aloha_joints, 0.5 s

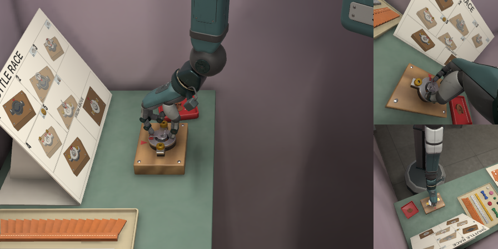R joints -20 86 90 -34 0, 537 192 65, 0 0 -100, 94 34 0, 22, tips 15 21 124, 16 72 125, 7 44 74. Torso joints 937. Base. Camera -212 913 861, 54 -59 -60, -75 -65 -4
[-0.353, 1.507, 1.573, -0.587, 0.006, 0.23, 0.015, 0.021, 0.124, 0.016, 0.072, 0.125, 0.007, 0.044, 0.074, 0.937, 0.000, 0.000, 0.000]

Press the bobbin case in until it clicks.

[-0.345, 1.454, 1.637, -0.598, -0.001, 0.13, 0.016, 0.028, 0.124, 0.016, 0.066, 0.125, 0.006, 0.044, 0.074, 0.937, 0.000, 0.000, 0.000]
